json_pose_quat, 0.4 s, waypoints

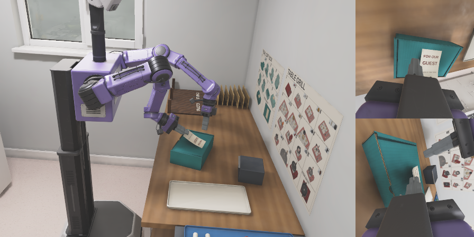R 484 -52 120, 87 -8 -48, 46 -20 86, 0. L 584 -19 137, -9 -19 -98, -38 -90 21, 0. Base. Camera 346 -1370 835, 6 90 -43, 100 -4 6
{"right": {"position": [0.484, -0.052, 0.120], "rotation": [0.347, 0.679, 0.530, 0.371], "gripper": 0.000}, "left": {"position": [0.584, -0.019, 0.137], "rotation": [0.102, 0.975, -0.195, -0.024], "gripper": 0.000}, "base": [0.000, 0.000, 0.000]}

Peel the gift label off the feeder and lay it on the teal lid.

{"right": {"position": [0.476, -0.048, 0.099], "rotation": [0.347, 0.679, 0.531, 0.370]}, "left": {"position": [0.560, -0.082, 0.097], "rotation": [0.103, 0.975, -0.195, -0.022]}}
